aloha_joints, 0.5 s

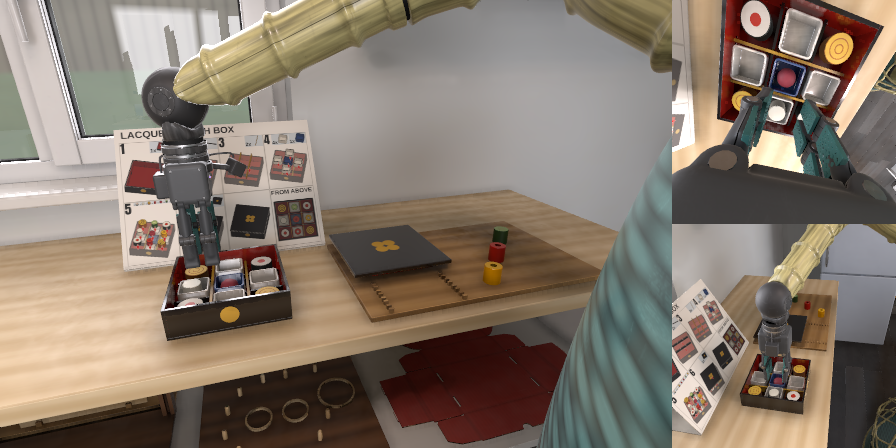R joints 125 -16 64 78 -47 -68 159, 606 392 103, 0 0 -100, -99 -14 0, 39. Torso joints 526. Base. Camera 29 233 356, 93 -10 -36, -11 -99 -3
[2.179, -0.280, 1.125, 1.367, -0.815, -1.188, 2.783, 0.35, 0.526, 0.000, 0.000, 0.000]

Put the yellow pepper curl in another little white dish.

[2.231, -0.075, 1.093, 1.636, -0.862, -1.115, 2.801, 0.36, 0.525, 0.000, 0.000, 0.000]
